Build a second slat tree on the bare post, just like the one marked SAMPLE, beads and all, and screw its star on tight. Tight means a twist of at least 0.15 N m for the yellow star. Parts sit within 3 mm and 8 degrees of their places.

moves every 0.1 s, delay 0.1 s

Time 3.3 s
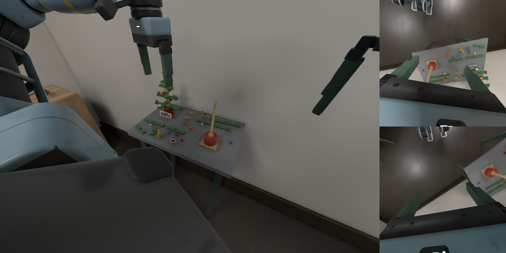C540 R559527281501600500437501577110e583494212 L478532342501600500437500578110e406500325 E551540

hold
L501502500501500497500
L502504500502500493500
L503507501503500489500
L503509502505500485500
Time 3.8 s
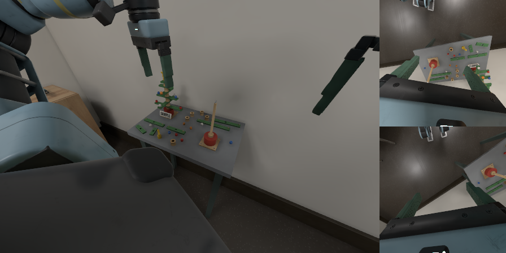C540 R559527281501600500437501577110e583494212 L479533342508600502437503578110e404503325 E551540

L504510502505500483500
L505510501505501482500
L505508501504501485500
L505506500503501489500
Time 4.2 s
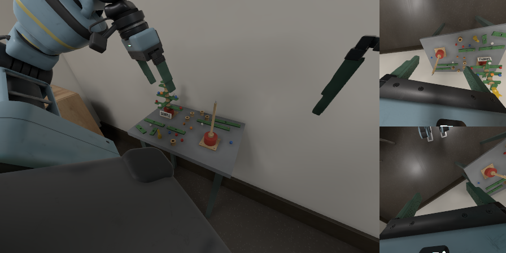C540 R559527281501600500437501577110e584494212 L481537343536593510440514579110e398530334 E551540

L504504500503500491500e533564531
L503504500503500492500e536555525
L503506501503500490500e527548513
L503508501503500486500e519548503
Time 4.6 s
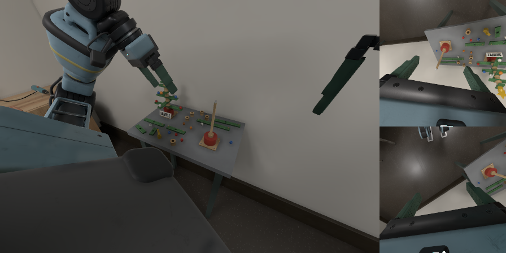C540 R559527281501600500437501577110e583494211 L482539343547587514443519580110e409550343 E551540

L502509501503500483500e515550496
L502509501503500482500e510547490
L503508501503500483500e507545487
L503508501504501483500e508543483
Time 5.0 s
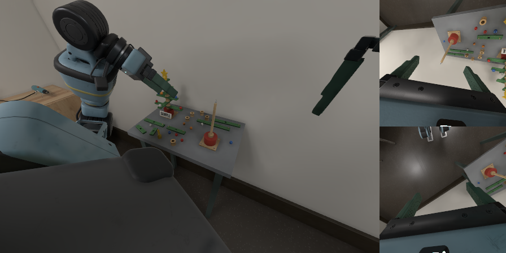C540 R559527281501600500437501577110e584494212 L483543343568571517449529581110e416573342 E551540

L502507500503500485500e507538483
L501505500502500489500e504528485
L500503500501500494500e502516490
L500502500500500498500
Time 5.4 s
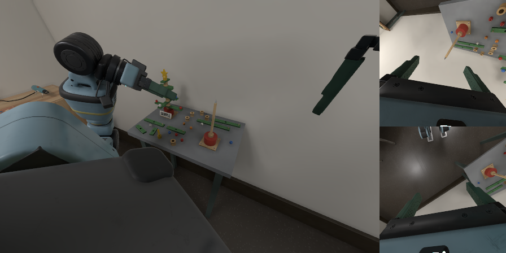C540 R559527281501600500437501577110e583494212 L484545344581555520456535582110e419589335 E551540

hold
hold
hold
L500490500e489487504
L500479500e478473507
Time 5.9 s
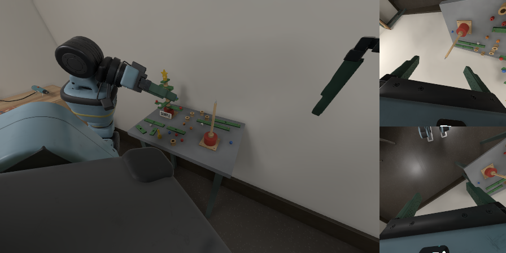C540 R559527281501600500437501577110e584494212 L484545344582554520456536582110e417589335 E551540

L499471500e474462508
L500467500e477458508
L501471500e485466507
L500479500e493478505
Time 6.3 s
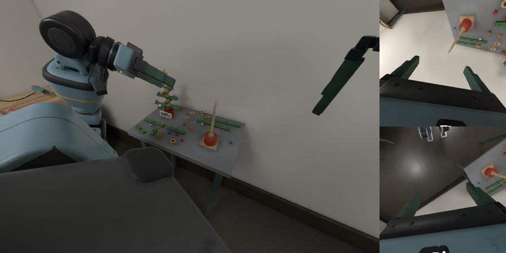C540 R559527281501600500437501577110e584494212 L484532344581555520456536582110e408571338 E551540

L500489500500500499500e497489502
hold
hold
hold
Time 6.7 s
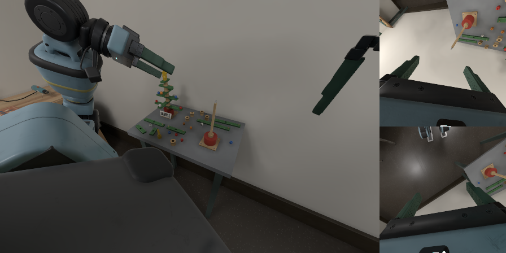C540 R559527281501600500437501577110e583494212 L484528343582554520456536582110e407568339 E551540

hold
L501500501
L504499503501500499500
L507499504501500498500
L509500506501500497500
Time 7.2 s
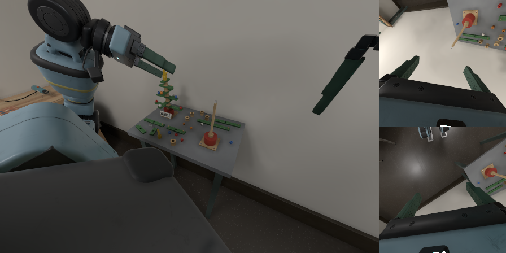C540 R559527281501600500437501577110e583494212 L485528344582553520457536583110e407568339 E551540

L511500508502500496500
L513499509502500495500e499504498
L515499511503500494500e498503497
L517499513504500494500e499505498
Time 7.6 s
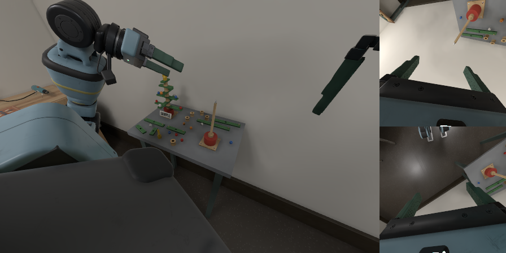C540 R559527281501600500437501577110e583494212 L491527348586547521459536584110e407570339 E551540

L519500514504499493500e500506498
L520501515505499492500e498507496
L520502516506499492500e499507496
L520503518508499492500e499507496
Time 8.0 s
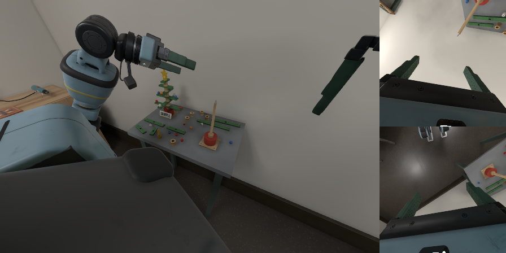C540 R559527281501600500437501577110e583494212 L499528355590536525462534586110e407572337 E551540

L521504518510499492500e499508496
L520505518511499492500e500508496
L519505517512499492500e499508495
L518505516515498492500e498507495
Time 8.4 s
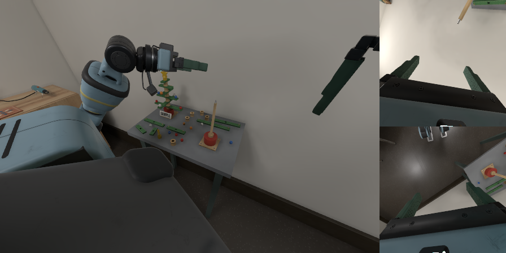C540 R559527281501600500437501577110e583494212 L508530363593521531464525590110e406575336 E551540

L517505515518498493500e497507495
L516505513521499494500e497506495
L514502510525498494500e497504495
L512500506529498495500e496503496
